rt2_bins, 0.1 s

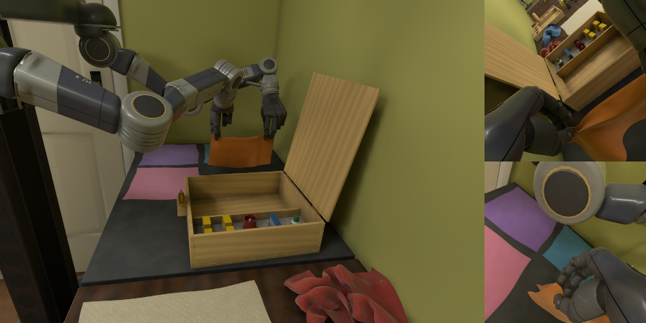R 438 220 171, 0 0 -100, -26 97 0, 5, tips 17 35 123, 23 64 124, 6 46 125, -10 43 56, -22 41 51. L 609 263 171, 0 -1 -100, -26 97 -1, 0, tips 16 -44 122, 24 -55 125, 5 -54 124, -10 -43 56, -22 -42 51. Base. Camera 579 -656 469, -5 91 -40, 100 8 5

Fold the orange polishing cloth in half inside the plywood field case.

0 128 128 128 128 128 128 255 128 128 128 128 128 128 128 128 128 128 128 128 128 128 128 128 128 128 128 128 128 255 128 128 128 128 128 128 128 128 128 128 128 128 128 128 128 128 128 128
